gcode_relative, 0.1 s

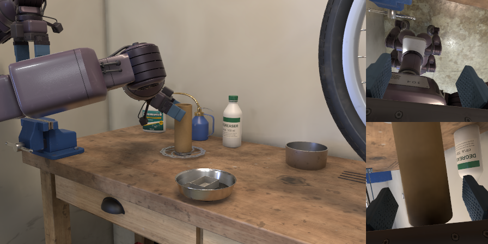R 843 -287 146, 49 -70 -52, 82 58 0, 94. L 456 -54 324, 0 0 -100, 0 -100 0, 94. Camera -69 -1002 335, 78 60 -19, 61 -79 0

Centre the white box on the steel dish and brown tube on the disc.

T1 G91 G1 X-8.6 Y11.8 Z8.5
